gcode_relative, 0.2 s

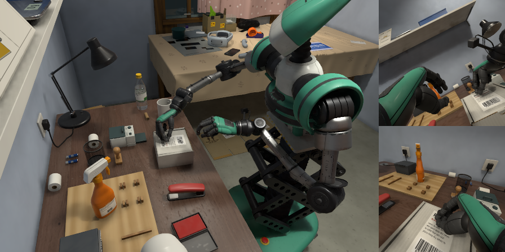R 550 -92 94, 2 55 -84, 98 17 13, 0, tips 15 41 124, 24 50 125, 6 50 124, -10 41 60, -22 41 55. L 413 11 186, 76 -17 -62, -64 -4 -77, 13, tips 15 -32 124, 24 -60 125, 6 -61 125, -10 -40 66, -21 -39 60. Base. Camera 596 825 821, -13 -80 -58, -99 16 0

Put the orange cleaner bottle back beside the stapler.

T1 G91 G1 X-14.7 Y-1.2 Z0.2 A0.0 B0.0 C0.0 S0.1
T1 M100 (middle) 1.1 -0.5 0.3
T2 G91 G1 X0.0 Y0.0 Z0.0 A0.0 B0.0 C0.0 S13.7
